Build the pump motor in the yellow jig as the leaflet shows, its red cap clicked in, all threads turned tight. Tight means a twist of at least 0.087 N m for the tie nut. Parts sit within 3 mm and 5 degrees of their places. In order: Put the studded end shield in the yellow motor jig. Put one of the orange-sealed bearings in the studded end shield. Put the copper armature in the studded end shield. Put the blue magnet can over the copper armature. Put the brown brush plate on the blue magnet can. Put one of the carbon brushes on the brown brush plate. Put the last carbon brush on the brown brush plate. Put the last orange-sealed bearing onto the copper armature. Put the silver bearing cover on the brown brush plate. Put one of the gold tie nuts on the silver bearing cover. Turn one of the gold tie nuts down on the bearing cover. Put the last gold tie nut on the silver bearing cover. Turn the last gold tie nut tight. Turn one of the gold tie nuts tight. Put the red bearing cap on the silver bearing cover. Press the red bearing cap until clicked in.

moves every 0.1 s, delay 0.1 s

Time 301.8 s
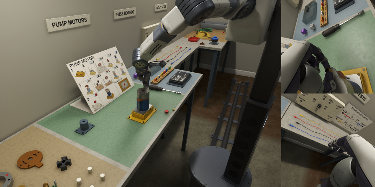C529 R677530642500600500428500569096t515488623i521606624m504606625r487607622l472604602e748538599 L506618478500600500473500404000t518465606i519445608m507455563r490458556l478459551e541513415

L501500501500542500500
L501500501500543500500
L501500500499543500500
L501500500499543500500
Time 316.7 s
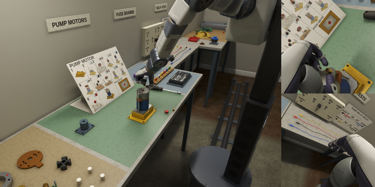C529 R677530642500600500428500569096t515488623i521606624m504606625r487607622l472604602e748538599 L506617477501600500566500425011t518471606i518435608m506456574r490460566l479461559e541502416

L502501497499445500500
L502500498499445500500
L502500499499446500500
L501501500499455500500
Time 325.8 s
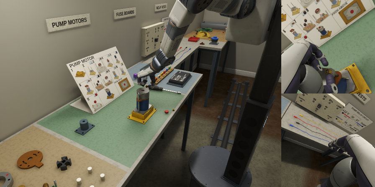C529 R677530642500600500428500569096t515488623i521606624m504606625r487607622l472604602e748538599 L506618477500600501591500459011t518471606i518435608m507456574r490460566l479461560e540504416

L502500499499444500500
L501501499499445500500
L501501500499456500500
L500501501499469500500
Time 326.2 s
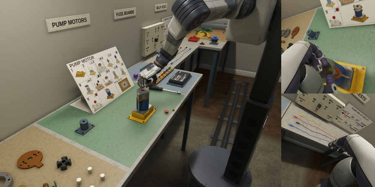C529 R677530642500600500428500569096t515488623i521606624m504606625r487607622l472604602e748538599 L507618476501600500596499529011t518471606i518435608m507456574r490460566l479461560e538518417

L499500501500484500500
L499500501500493500500
hold
hold
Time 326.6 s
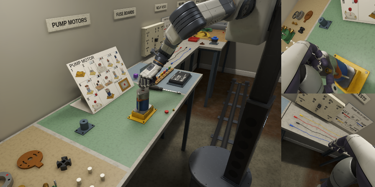C529 R677530642500600500428500569096t515488623i521606624m504606625r487607622l472604602e748538599 L507618477501600500588499548011t518471606i518435608m507456574r490460566l479461560e537526419

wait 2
Lt499497500i500504500
Lt499495500i500505500
Li501505500
Lt500497500i501505500
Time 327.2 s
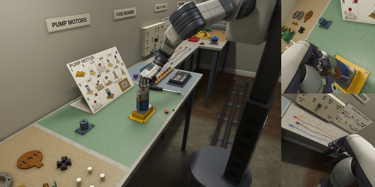C529 R677530642500600500428500569096t515488623i521606624m504606625r487607622l472604602e748538599 L507618477501600500588499548007t517469606i518438608m507456574r490460566l479461560e537526419

Li501505500
Lt500502500i500505500
L500500500t500503500i500505500
Lt500499499i500502498
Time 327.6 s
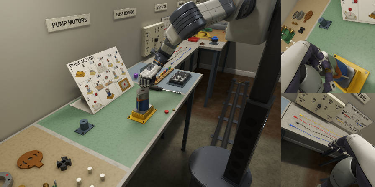C529 R677530642500600500428500569096t515488623i521606624m504606625r487607622l472604602e748538599 L507618477501600500588500548003t517467606i519444609m507456574r490460566l479461560e537526419

Lt501492497i501507495m500500498r500500498l500500498
Lt502486494i503511492m500500497r500500497
Lt502486493i503513491l501500497
L501500500500501501500t502485493i503515491m500500497r500500497
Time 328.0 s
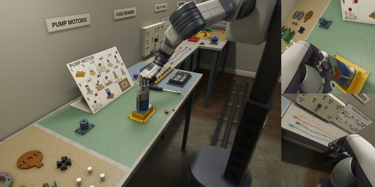C529 R677530642500600500428500569096t515488623i521606624m504606625r487607622l472604602e748538599 L507618476501600500588499548000t517466606i519445608m507456572r490460564l479461558e537526419

L500500500500503501500m500500497r500500497l501499498
L500500500500509500500m500500497l501500498
L500500500500516500500t501485492i503515490m500500497r500500497l500500498
L499500501500527500500
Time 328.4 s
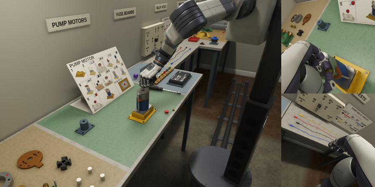C529 R677530642500600500428500569096t515488623i521606624m504606625r487607622l472604602e748538599 L507618476500600500591500542000t518465606i519445608m507456568r490460561l479460555e537525418

L499500501500536500500m500500497r500499497l500500498
L499500501500543500500
L499500501500545500500m500500497l500499498
L499500501500545500500
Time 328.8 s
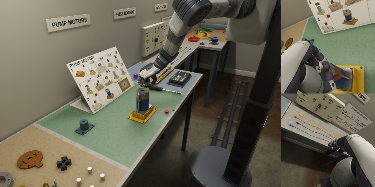C529 R677530642500600500428500569096t515488623i521606624m504606625r487607622l472604602e748538599 L506618477499600500600501496000t518465606i519445608m507456565r491459558l479460553e539514416

L499500501500545500500m500499498r499499499
L499500501500545500500
L499500502500546499500l500499499
L499500502500544499500r500499499
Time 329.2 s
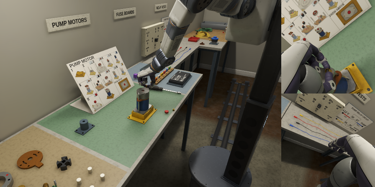C529 R677530642500600500428500569096t515488623i521606624m504606625r487607622l472604602e748538599 L506618477499600500580501441000t518465606i519445608m507455563r490458557l478459552e540504416

L500500501500542499500
L500500501500542500500
L500500501500544500500
L500500501500544500500
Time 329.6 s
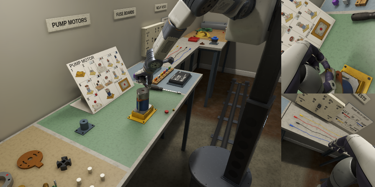C529 R677530642500600500428500569096t515488623i521606624m504606625r487607622l472604602e748538599 L506618478500600500536500407000t518465606i519445608m507455563r490458556l478459551e543506413

L500500501500545500500
L500500501500545500500
L500500501500545500500
L500500501500545499500
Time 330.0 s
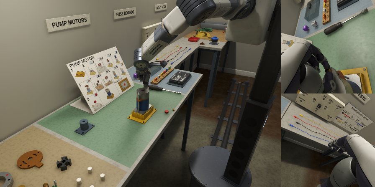C529 R677530642500600500428500569096t515488623i521606624m504606625r487607622l472604602e748538599 L506618478500600500478499402000t518465606i519445609m507455563r490458556l478459551e541513414

L501500501500545499500
L501500501500545500500
L501500501500545500500
L501500500500545500500
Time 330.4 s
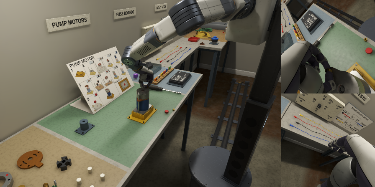C529 R677530642500600500428500569096t515488623i521606624m504606625r487607622l472604602e748538599 L507618478500600500427500431000t518465606i519445609m507455563r490458556l478459551e536523419

L501500500500545500500
L501500500500545500500
L501500500500545500500
L501500500500545500500
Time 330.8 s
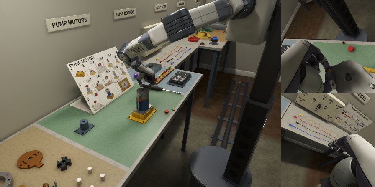C529 R677530642500600500428500569096t515488623i521606624m504606625r487607622l472604602e748538599 L507618478500600500401500483000t518465607i519445609m507455563r490458556l478459551e532531427

L501500500500545500500
L500500500500539500500
L500500500500530500500
L500500500500518500500
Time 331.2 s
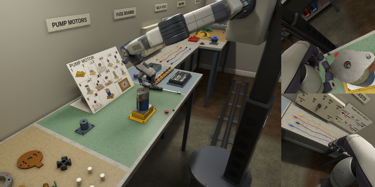C529 R677530642500600500428500569096t515488623i521606624m504606625r487607622l472604602e748538599 L508618478500600500407500537000t518465607i519445609m507455563r490458556l478459551e529535432

hold
L500500500500502500500
hold
hold
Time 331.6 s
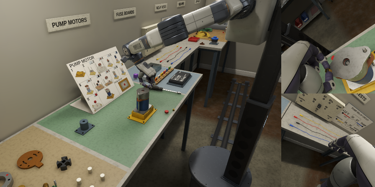C529 R677530642500600500428500569096t515488623i521606624m504606625r487607622l472604602e748538599 L508618478500600500412500547000t518465607i519445609m507455563r490458556l478459551e528536434

Lt500490494i502511493
Lt500497498i501504498
Lt500501500i499499500
L499500500t501504500i496496500
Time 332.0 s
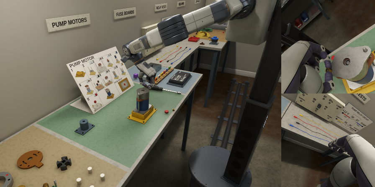C529 R677530642500600500428500569096t515488623i521606624m504606625r487607622l472604602e748538599 L508618478500600500412500547000t517465606i522445609m507455563r490458556l478459551e528536434

Lt501506502i498493500m500500501
Lt500510500i498489499m500501505r500502503l500501504
Lt500504500i498492499m500502507r500502506l500501503
Li499496499m499502508r500501505l501502506
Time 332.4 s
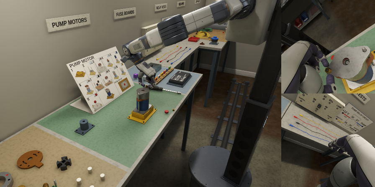C529 R677530642500600500428500569096t515488623i521606624m504606625r487607622l472604602e748538599 L507618478500600500412500547013t518473607i518436608m507456566r490459558l478459553e528536434

Lm499500506r500500503
Lt500499500i500501500m500500504r500500502l500500503
L500498500r500500502l500500502
L500491500r500500502l500500502
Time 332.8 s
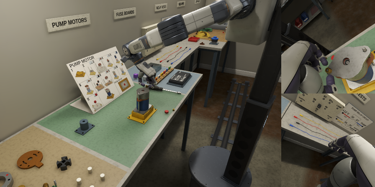C529 R677530642500600500428500569096t515488623i521606624m504606625r487607622l472604602e748538599 L507618478500600500412500547012t518472607i517434608m506457573r490460562l478460558e528536434

L500483500m500500501r500500502
L500480500r500500502
L500483500r500500502
L500490500
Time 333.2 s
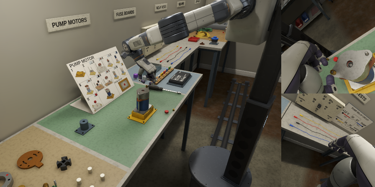C529 R677530642500600500428500569096t515488623i521606624m504606625r487607622l472604602e748538599 L508612478500600500412500547012t518472607i517434608m507457574r490460565l478461559e528534432

hold
hold
L500500500
Le498494501
hold
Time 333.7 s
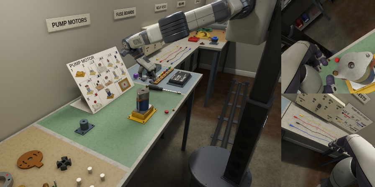C529 R677530642500600500428500569096t515488623i521606624m504606625r487607622l472604602e748538599 L507611478500600500412500547012t518472607i517434608m507457574r490460566l478461559e529533432

Le496490503
Le496489503
Le496488503
Le496491504
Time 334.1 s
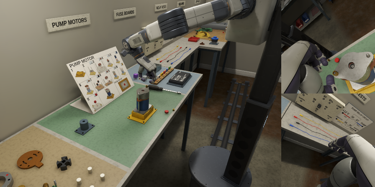C529 R677530642500600500428500569096t515488623i521606624m504606625r487607622l472604602e748538599 L508610478500600500412500547012t518472607i517434608m507457574r490460566l478461559e527530433

Le496490504
Le496488504
L502499500500498500500
L506497500500493500500
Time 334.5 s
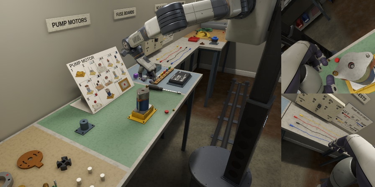C529 R677530642500600500428500569096t515488623i521606624m504606625r487607622l472604602e748538599 L508611478500600500412500547012t518472607i517434608m507457574r490460566l478461559e526526434

L511496500500487500500
L515495499500482500500
L517494499500480500500
L518494499500479500500
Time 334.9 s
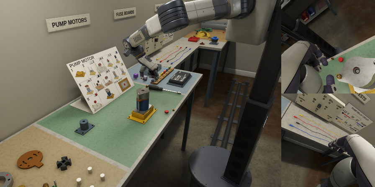C529 R677530642500600500428500569096t515488623i521606624m504606625r487607622l472604602e748538599 L511609478500600500406500534012t518472607i517434608m507457574r490460566l478461559e527524431

L519494500500479500500
L519496499500478499500
L519497499500478499500
L519499499500478500500
